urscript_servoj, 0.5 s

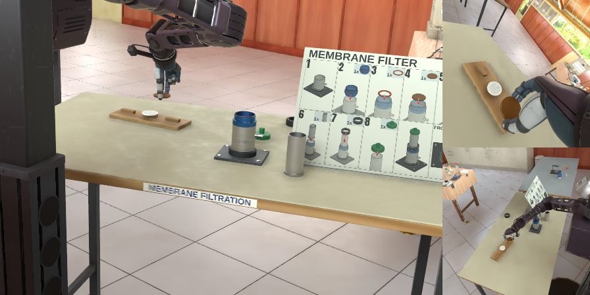R joints 67 27 -92 91 35 -57 63, 553 -16 901, 1 0 -100, 96 29 1, 43, tips 13 10 104, 20 66 105, 5 66 105, -9 34 53, -18 33 48. Torso joints 744. Base. Camera -1000 -818 1342, 88 35 -32, 39 -92 5
servoj([1.1709, 0.4703, -1.6055, 1.5862, 0.6133, -0.9942, 1.1046])
rq_move(119)
set_thumb([0.013, 0.010, 0.104])
set_index([0.020, 0.066, 0.105])
set_middle([0.005, 0.066, 0.105])
set_ring([-0.009, 0.034, 0.053])
set_little([-0.018, 0.033, 0.048])
set_torso([0.744])
set_base([0.000, 0.000, 0.0000])

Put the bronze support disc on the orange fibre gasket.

servoj([1.1916, 0.8573, -1.6141, 1.8887, 0.6633, -0.9322, 1.0320])
rq_move(165)
set_thumb([0.013, 0.013, 0.104])
set_index([0.020, 0.064, 0.105])
set_middle([0.005, 0.064, 0.105])
set_ring([-0.009, 0.034, 0.054])
set_little([-0.017, 0.033, 0.049])
set_torso([0.743])
set_base([0.000, 0.000, -0.0001])
